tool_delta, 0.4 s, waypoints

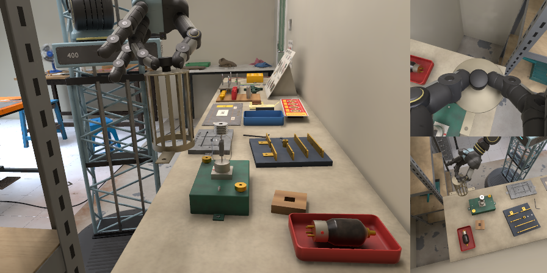R -75 38 587, 10 67 -74, -99 1 -13, 18, tips 0 -22 175, 30 101 174, 0 20 177, -30 97 176. Base. Camera 380, -1 31 95, 100 5 0

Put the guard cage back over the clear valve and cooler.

R466414429498500500485t500526488i500506496m500459478r500500500
